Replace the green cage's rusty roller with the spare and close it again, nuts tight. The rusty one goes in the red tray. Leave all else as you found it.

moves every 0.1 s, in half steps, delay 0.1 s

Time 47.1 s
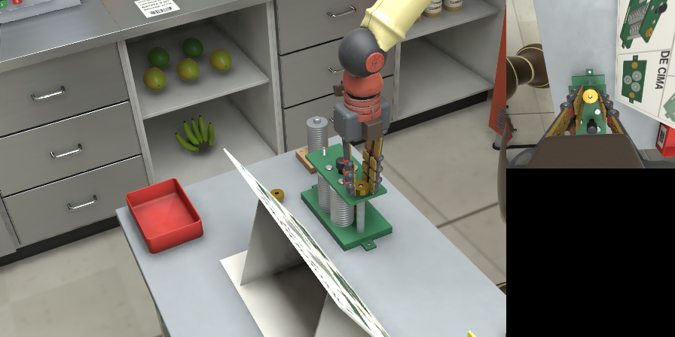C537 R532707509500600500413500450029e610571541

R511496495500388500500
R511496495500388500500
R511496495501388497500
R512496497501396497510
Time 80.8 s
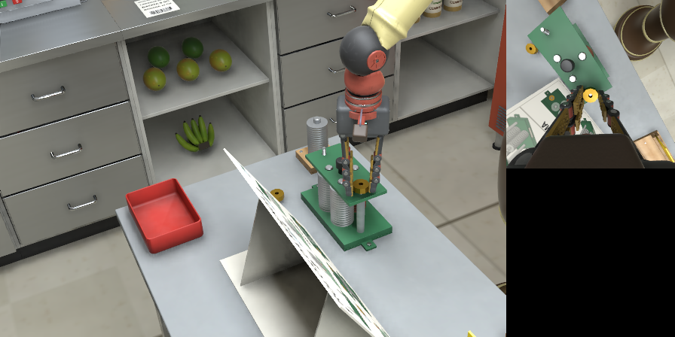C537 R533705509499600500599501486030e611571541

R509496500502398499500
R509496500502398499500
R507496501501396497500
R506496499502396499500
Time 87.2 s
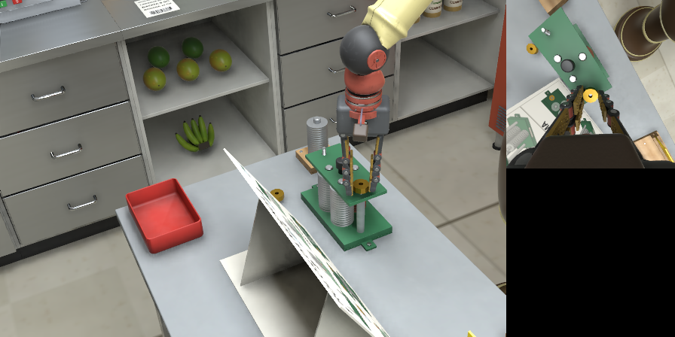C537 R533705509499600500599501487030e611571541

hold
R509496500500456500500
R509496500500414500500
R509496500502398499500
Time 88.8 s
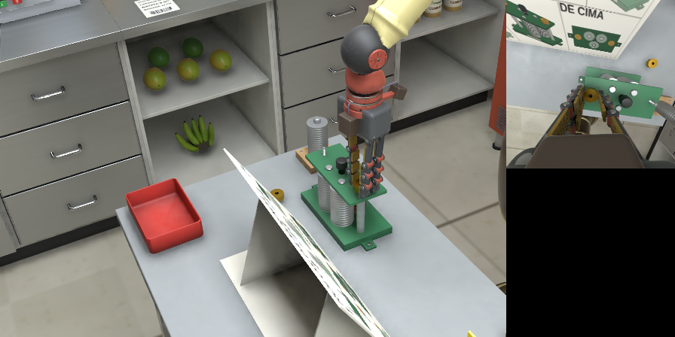C537 R533705509500600500433499575029e611571541

R507496497500396500500
R507496497502396499500
R507496497502396499500
R507496497499396498500
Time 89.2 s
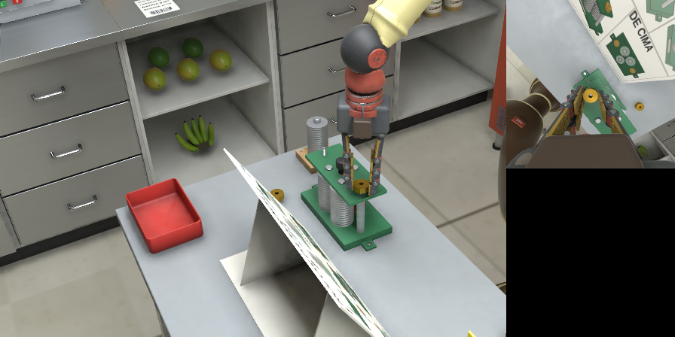C537 R533705509499600501400499506029e611570541

R507496497499398498500
R507496497499398498500
R509494496502396499500
R509492496502396499500
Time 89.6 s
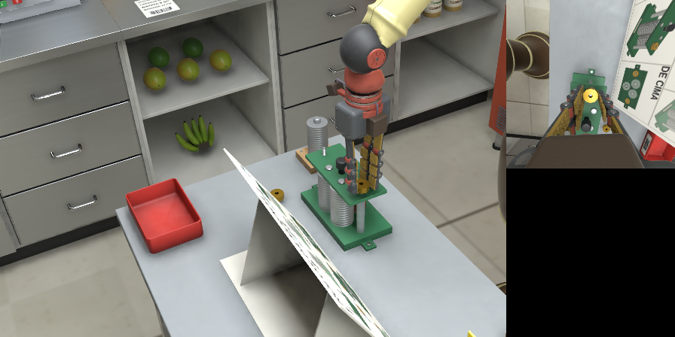C537 R533705509499600500424500435029e611571541

R509492496499396498500
R510492498499396498500
R510492498499404498500
R510492498502440499500
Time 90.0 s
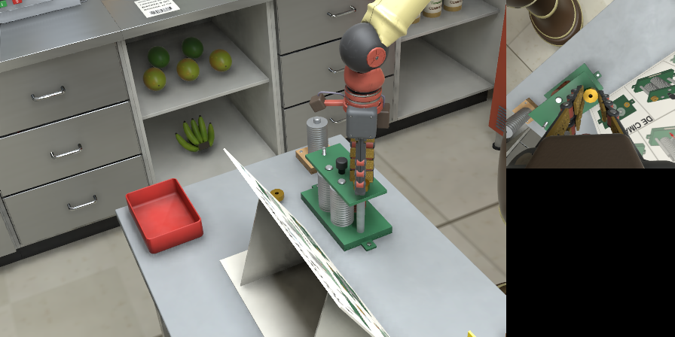C537 R533704509499600500491500400029e611570541

R510492498501478497500
hold
hold
hold
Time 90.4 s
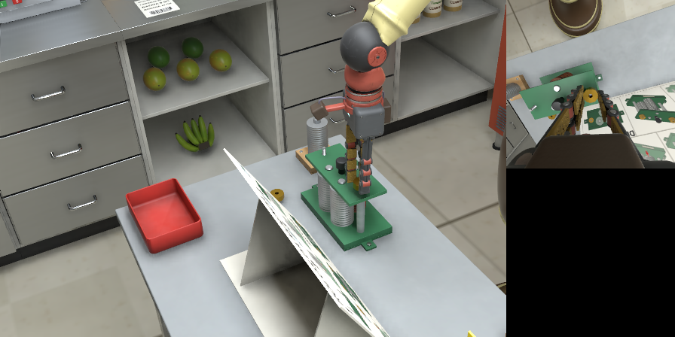C537 R533704509499600501518501402029e612570541

R508498499499500498510
R508502499499502498509
R508504499499504498500
R508506499499512498500
R508506499498548496500
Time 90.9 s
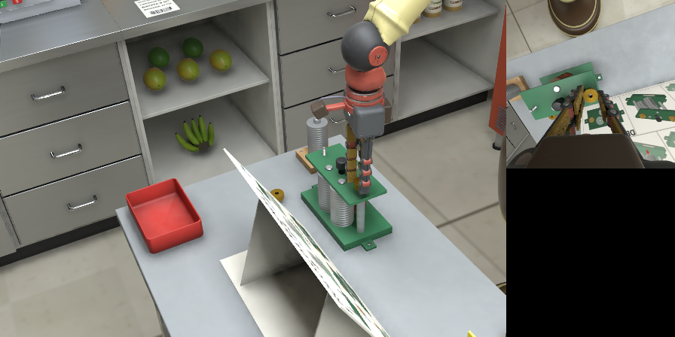C537 R533704509499600500516500401029e612570541

R504502498499586498500
R500496500499604498500
R501496502497608499500
R502496504498610501500
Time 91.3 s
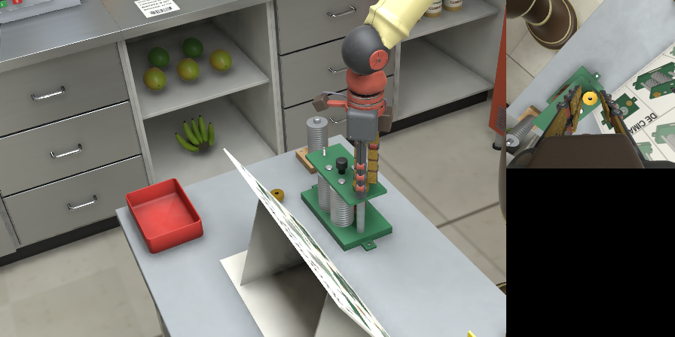C537 R534705508500600500462500408038e611571541

R503498503500608500500
R503496501500608500500
R501496502500608500500
R501496502498608501500
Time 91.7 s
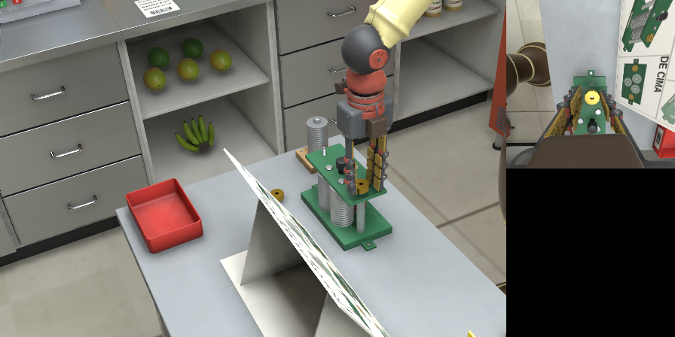C537 R534705509500600500406500466038e611571541

R502498504498610501500
R502498504499610498500
R501496502499608498500
R503498501500608500500
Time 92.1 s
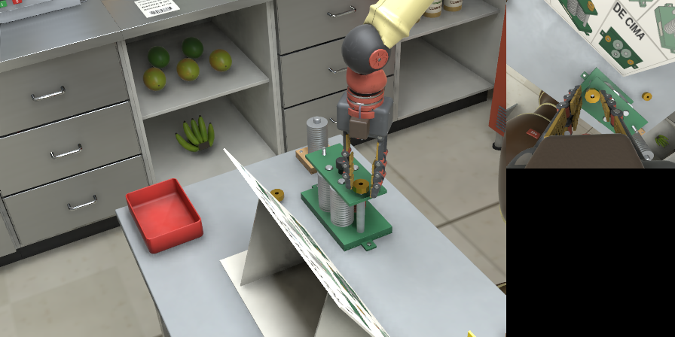C537 R534705509500600500411500546038e611571541

R503498503498608501500
R503496503497608499500
R503496501497608499500
R500496500500610500500
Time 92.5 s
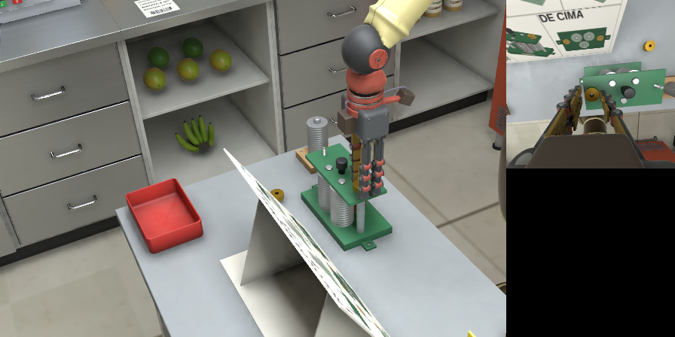C537 R534705509500600500474500597038e611571541

R501498502500610500500
R501496502498608501500
R503496503497608499500
R503496503497608499500
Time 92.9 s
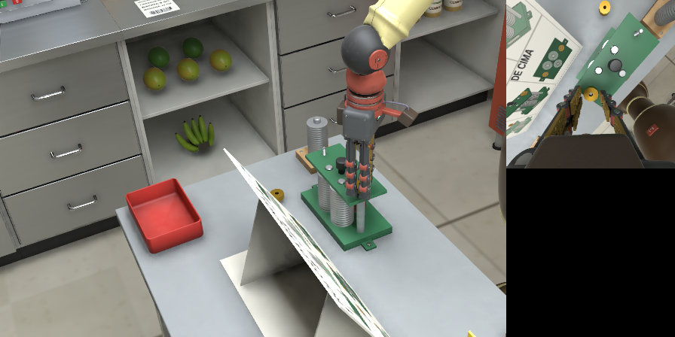C537 R533705508500600500554500584038e611571541

R501498502500608500500
R501498502500608500500
R501496502500602500482
R501496502500566500500
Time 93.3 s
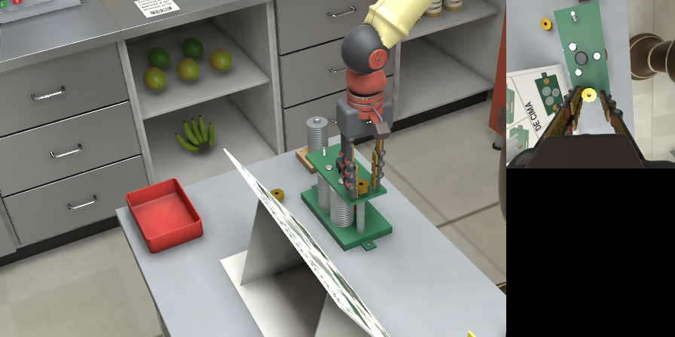C537 R534705509500600500598500518038e611571541

R503496501498528501500
hold
hold
hold
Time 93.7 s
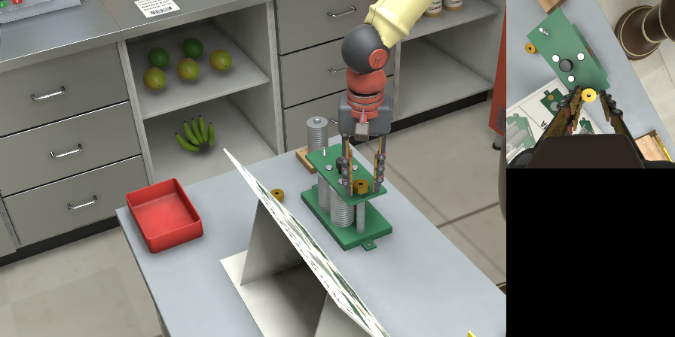C537 R533705509499600500599501487037e611570541

hold
hold
hold
R509496500501458497500
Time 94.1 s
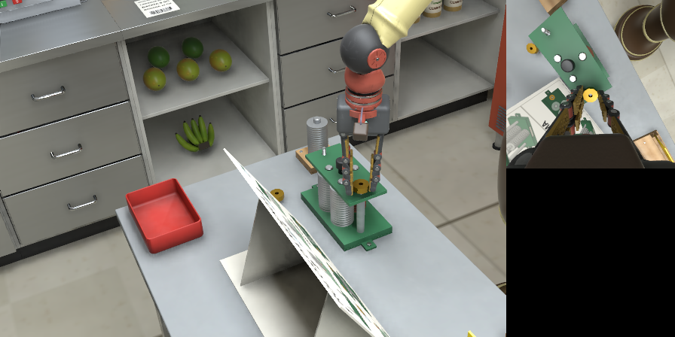C537 R533705509499600500599501487030e611570541

R509496500502414499500
R508496499502398499500
R508496499502396499500
R508496499502396499500
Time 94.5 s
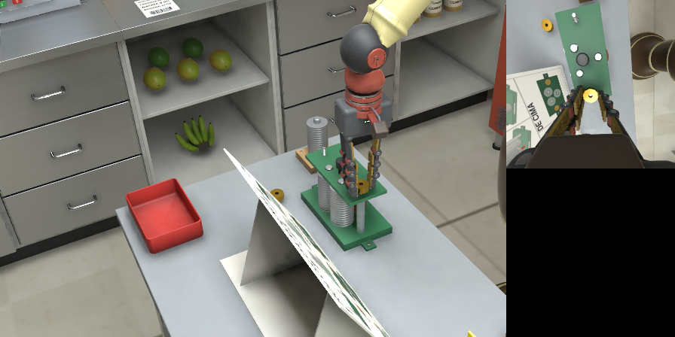C537 R533705509499600500593501536029e611570541

R508498499502396499500
R508498499502396499500
R506498499501396497500
R506498499501398497500
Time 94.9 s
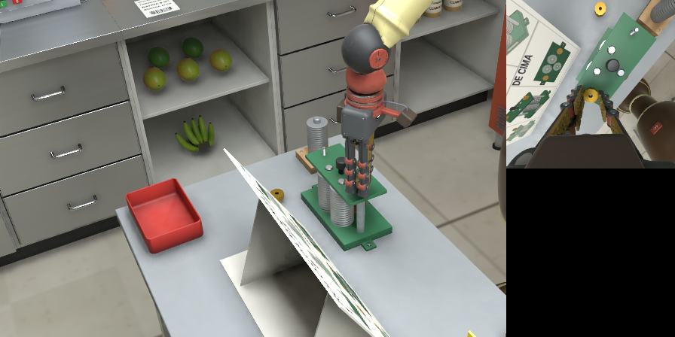C537 R533705509499600501541500591029e611570541

R506498499499398498500
R506496499500396500500
R505496498502396499500
R505498498502396499500
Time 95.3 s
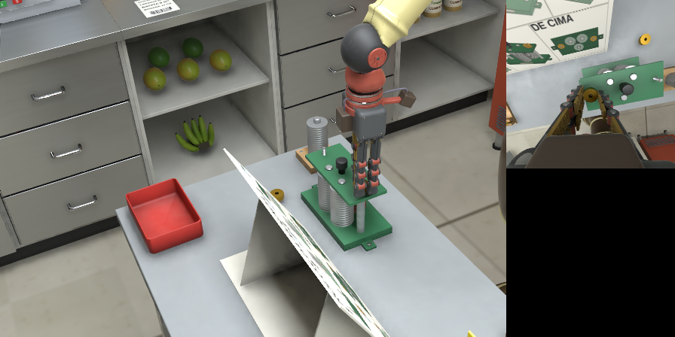C537 R533705509499600500466500594029e611570541

R505498498501396497500
R505498498499398498500
R507496497500398500500
R507496497500396500500
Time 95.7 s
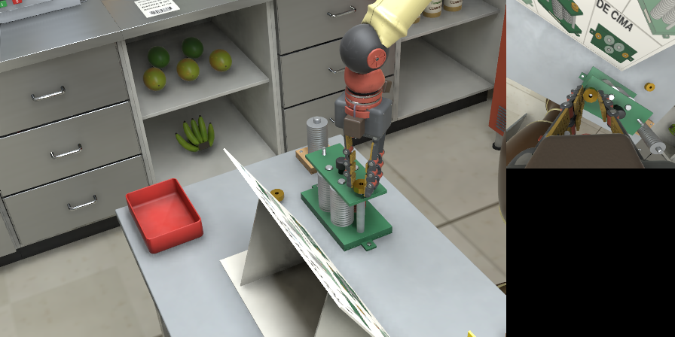C537 R533705509500600500410500544029e611571541

R507496497502396499500
R507496497501396497500
R507496497499396498500
R507496497499396498500
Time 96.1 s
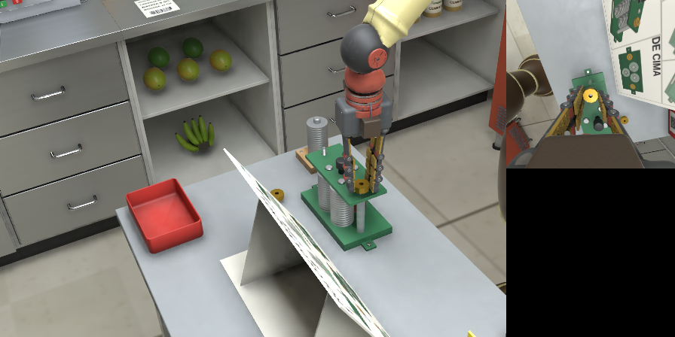C537 R533705509499600501405500468029e611570541

R507494497500398500500
R509494496502398499500
R509492496502396499500
R510492498499396498500
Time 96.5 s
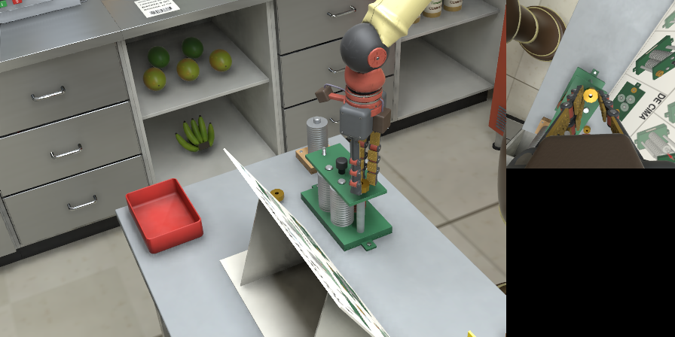C537 R533704509499600501454500411029e611570541

R508492499499404498500
R508492499501440497500
R508492499501478497500
R508492499499494498500
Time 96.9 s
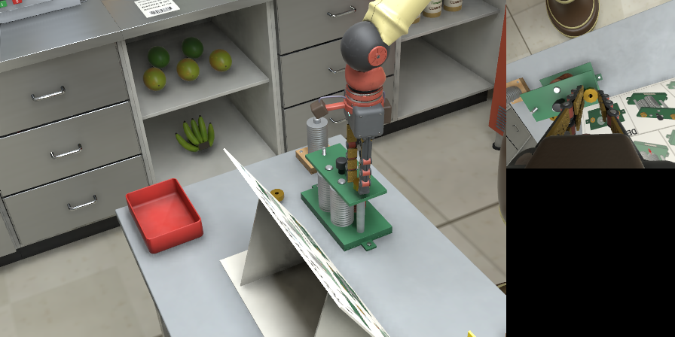C537 R533704509499600500513500401029e612570541

hold
hold
hold
R508500499499502498510
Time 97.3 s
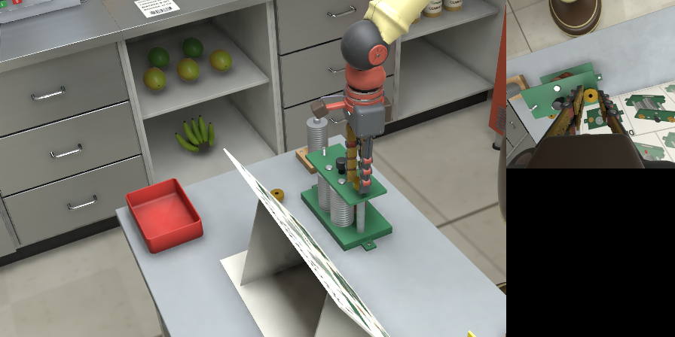C537 R533703509499600500518500402029e612570541

R508504499499502498509
R508506499501502497500
R508508499500510496500
R501502497499548498500
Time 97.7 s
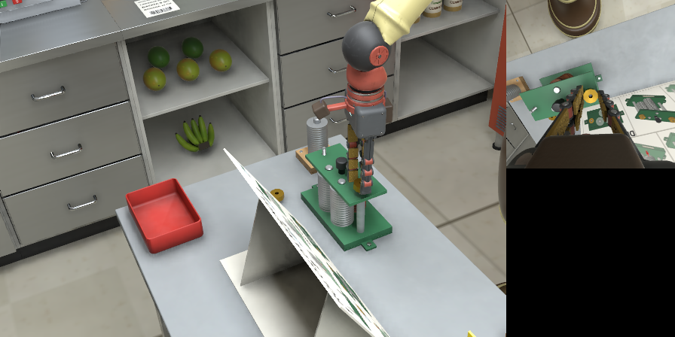C537 R534704509499600501516501401033e612570541

R498498501498588501500
R501496502498606501500
R502496504497608499500
R502496504500608500500
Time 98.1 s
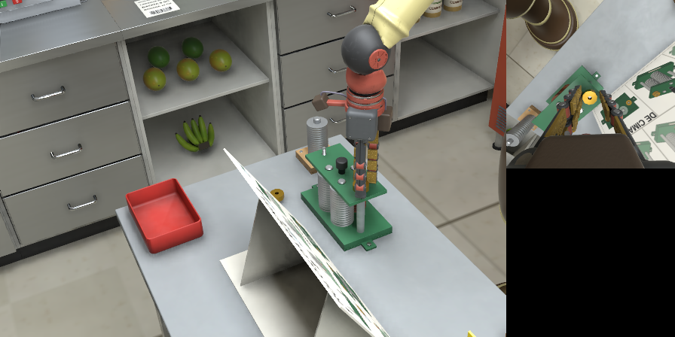C537 R534705508500600500461500408038e611570541

R501496502500608500500
R503496501498608501500
R501498502498610501500
R501498502499610498500
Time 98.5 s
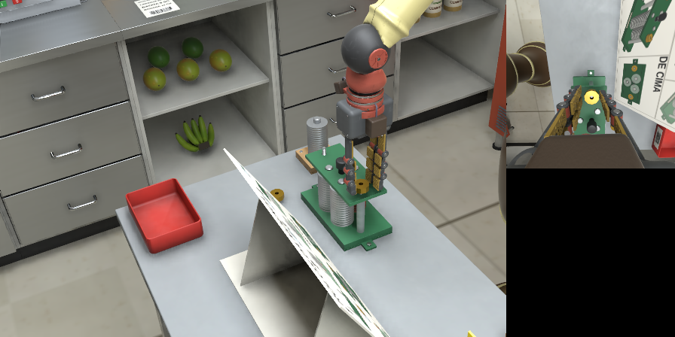C537 R534705509500600500406500466038e611570541

R501496502499608498500
R502496504500608500500
R503496503500608500500
R505498502498608501500
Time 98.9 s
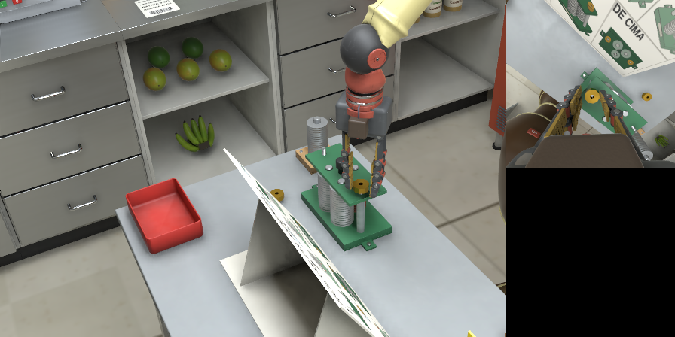C537 R533705509500600500411500546038e611571541

R503498503497608499500
R503496503499610498500
R500496500500610500500
R502498499500608500500
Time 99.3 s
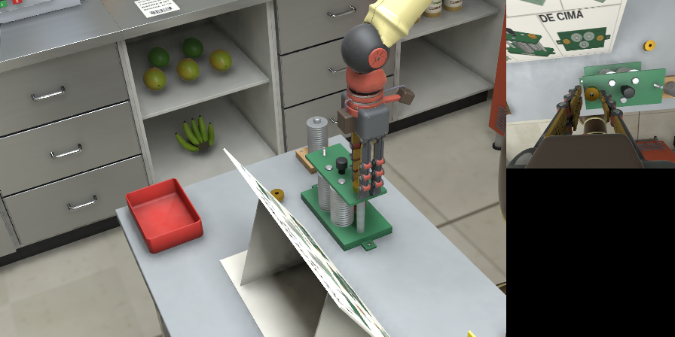C537 R534705509500600500474500597038e611570541

R503498501498608501500
R501496502498608501500
R502496504497608499500
R502496504497608499500
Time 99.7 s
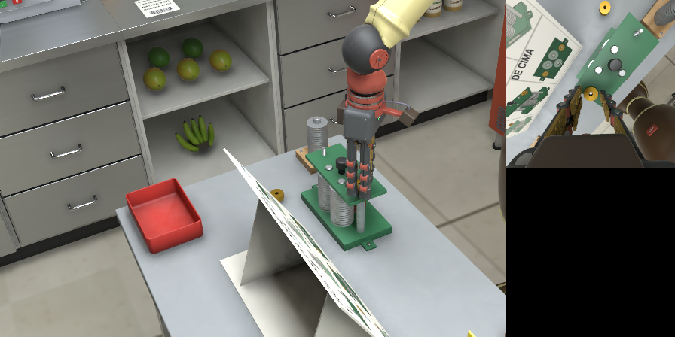C537 R534705508500600500554500584038e611570541

R501496502500608500500
R501496502500608500500
R503498501498602501482
R503498501498566501500
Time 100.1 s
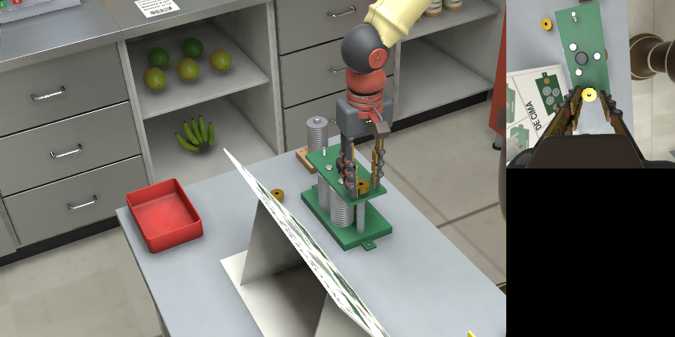C537 R534705509500600500598500518038e611571541

R503496501500528500500
hold
R503498503
hold
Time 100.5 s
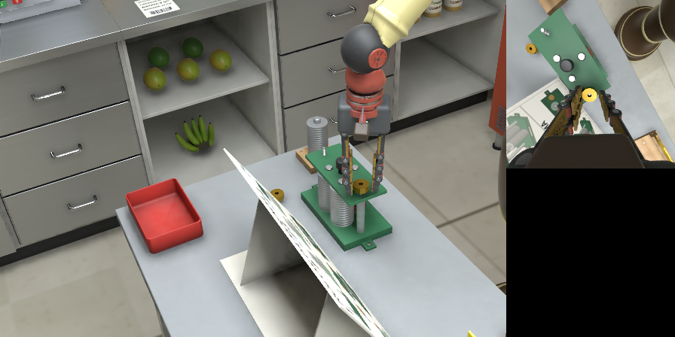C537 R533705509499600500599501487033e611570541

hold
hold
hold
R506498499499456498500
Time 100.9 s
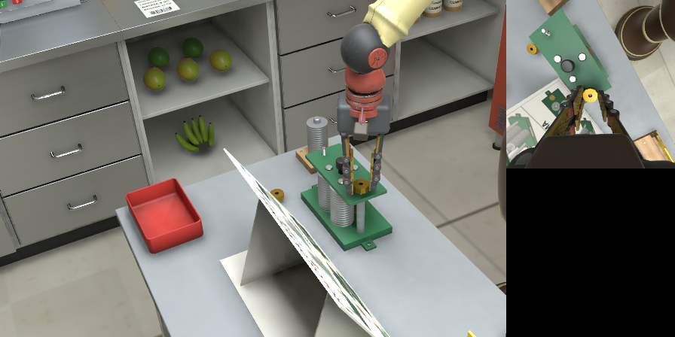C537 R533705509499600500599501487030e611570541

R506498499501414497500
R506498499502398499500
R506498499502396499500
R506498499499396498500
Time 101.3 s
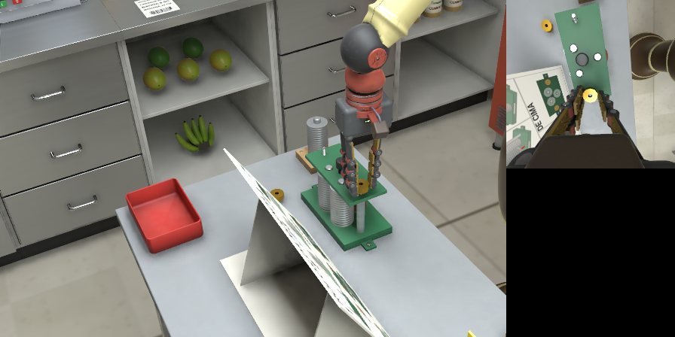C537 R533705509499600500593501536029e611570541

R506498499499396498500
R506498499502396499500
R505498498502396499500
R505498498500396500500
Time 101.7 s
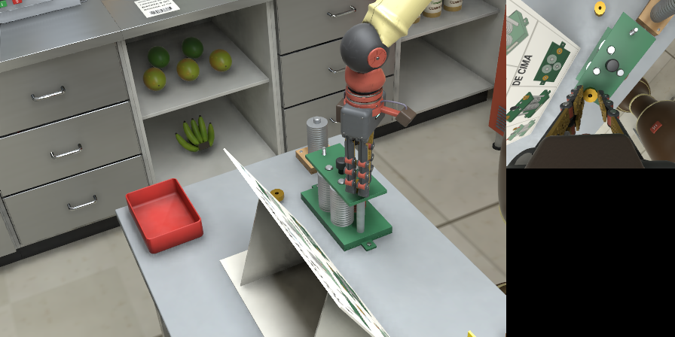C537 R533705509499600500541500591029e611570541

R505498498499396498500
R505496498501398497500
R507496497502398499500
R507498497500396500500
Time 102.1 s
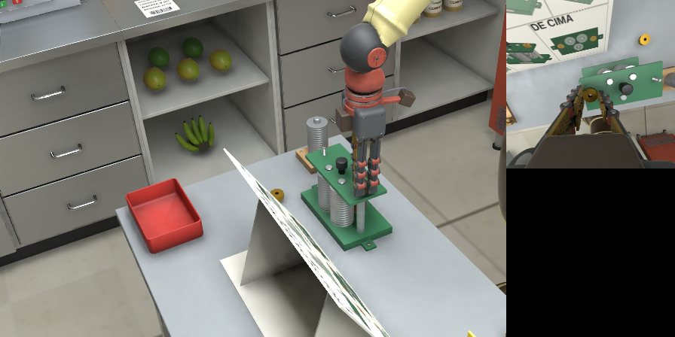C537 R533704509500600501466499594029e611571541

R507498497499396498500
R507498497499396498500
R507498497499396498500
R507496497502396499500
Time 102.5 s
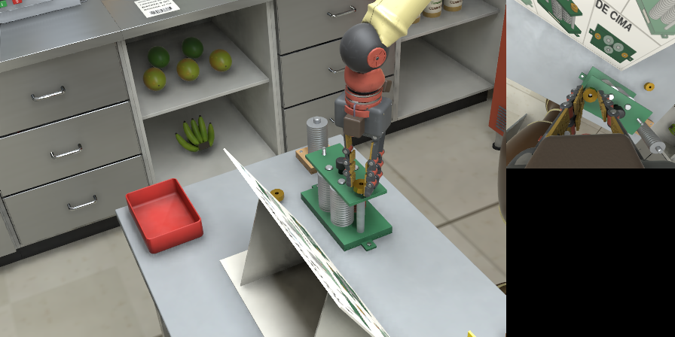C537 R533704509499600500410499544029e611570541

R509496496502396499500
R509496496499396498500
R510496498499396498500
R510496498501396497500
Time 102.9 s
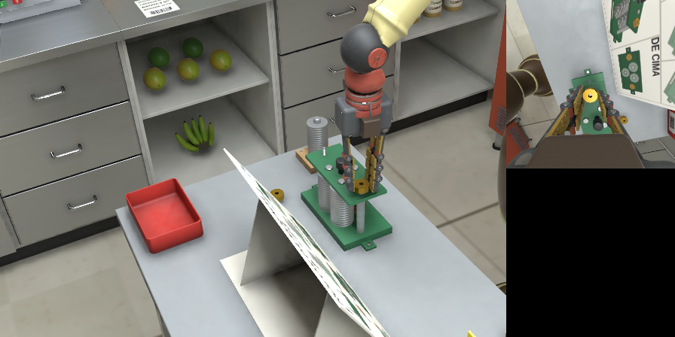C537 R533704509499600500405499468029e611570541

R510494498502398499500
R510494498501398497500
R508492499501396497500
R508494499499396498500
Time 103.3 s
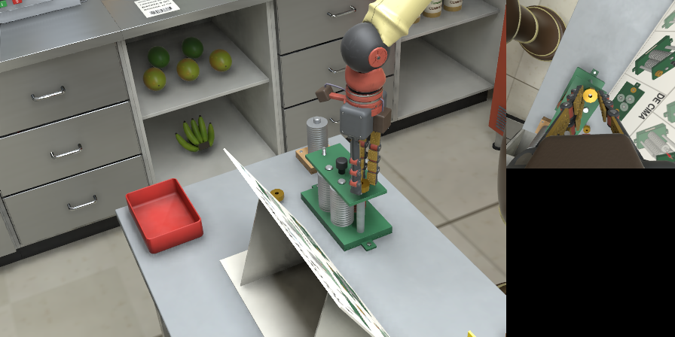C537 R533704509499600501454500411029e612570541

R508494499499404498500
R508492499500440500500
R508492499500476500500
R508492499499494498500
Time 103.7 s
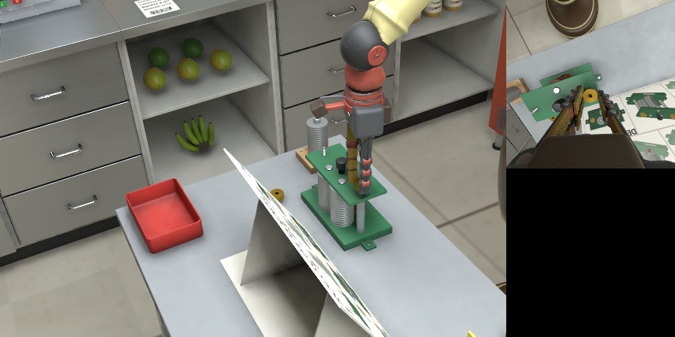C537 R533703509499600500515500401029e612570541

hold
hold
R508476499501514497500
R510458498499530498500
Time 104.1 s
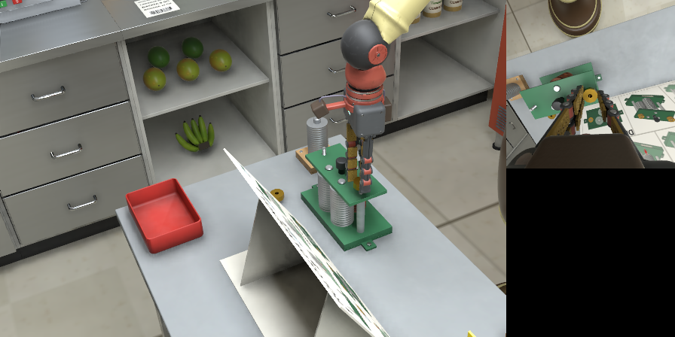C537 R533703509499600500518500402029e612570542

R521454493499540498500
R532466488500546500500
R551486477500556500500
R569506467499568498500
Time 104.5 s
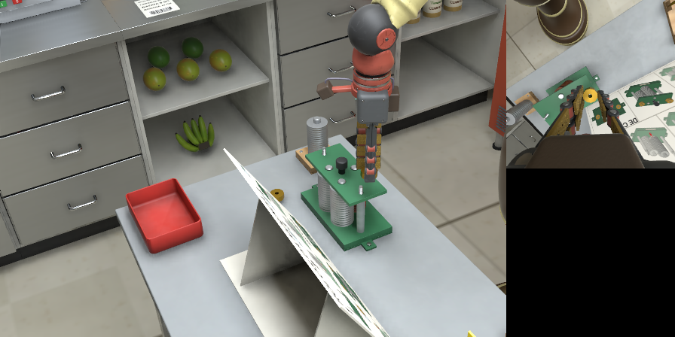C537 R537695507500600500489500401029e617566542

R573526468499580498500
R566544471497590499500e506502480
R548568481497592499500e482516475
R528586490497590499500e465532470
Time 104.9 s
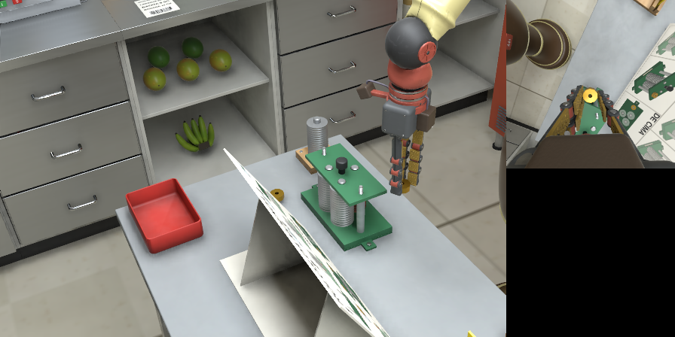C537 R552701500500600501435500424029e623564540

R514600498499586498500e451544469
R503596501498578501500e447548469
R501582502498566501500e452544471
R502564504498552501500
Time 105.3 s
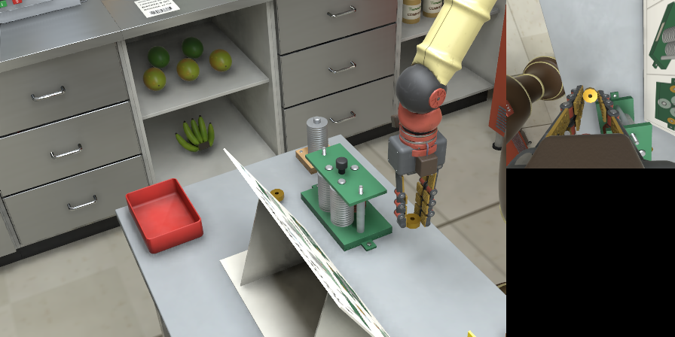C537 R556722498501600501402501478029e614572534

R502544504499530503500
R502530504501510502515
R501514502500502500500
R501504502
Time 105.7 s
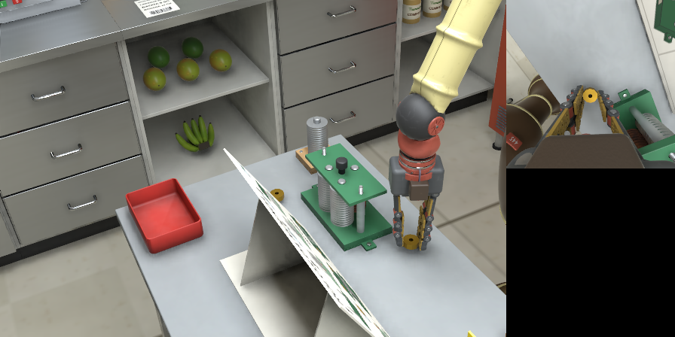C537 R556734499500600501400500504029e609578530

hold
hold
hold
hold
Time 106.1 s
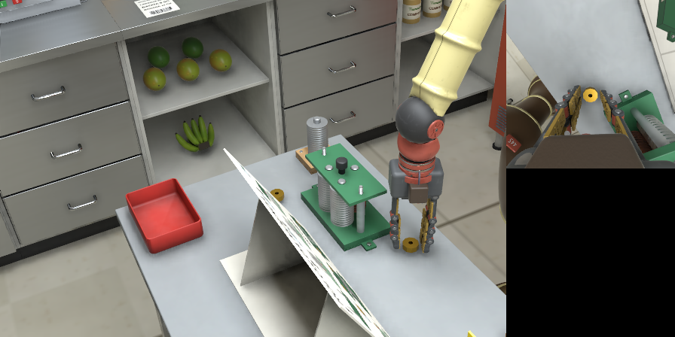C537 R556734499500600500400500504045e608579530

hold
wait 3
R498496505
hold
hold
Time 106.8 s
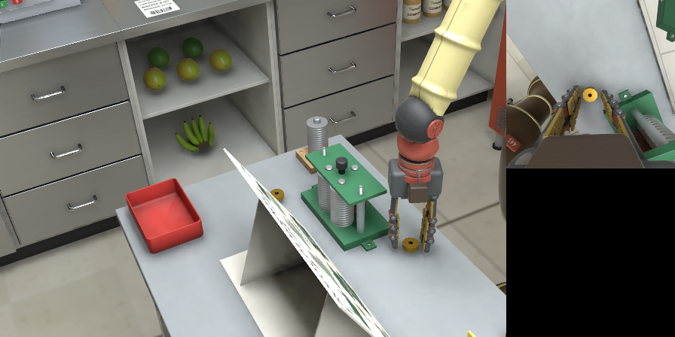C537 R556734499500600500400500504044e608579530

hold
R502476504500508500496
R502450504500518500500
R502420504498526501500
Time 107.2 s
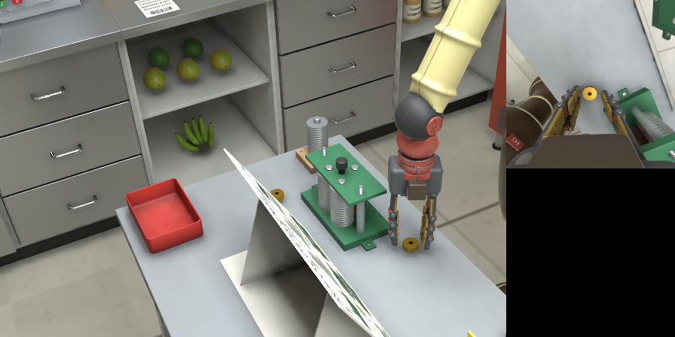C537 R555731499500600500400500508044e609578530

R502402504500534500500
R498392505500540500500
R493392510499542498500
R480402520499544498500
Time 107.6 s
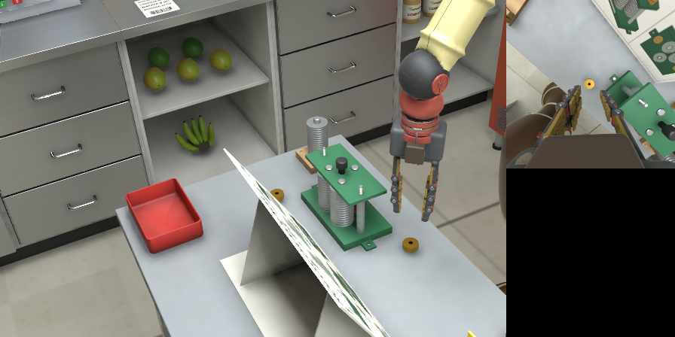C537 R555711499499600500406499534040e619568537

R465416535501546497500
R445440553501546497500
R429462566499546498500
R423482573500544500500
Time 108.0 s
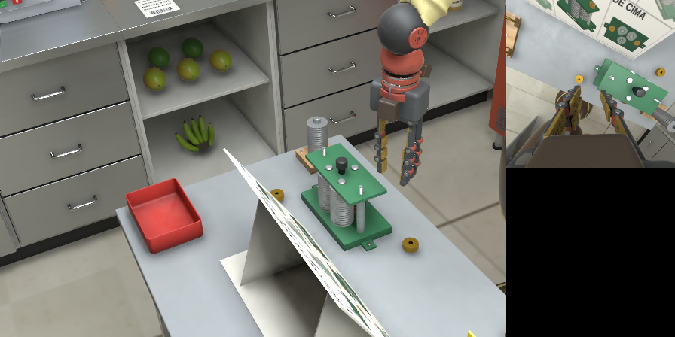C537 R546695508500600500423500564040e623562543

R421494574502540499500
R431500567502536499500
R445506555501532502500
R466522537502528504500
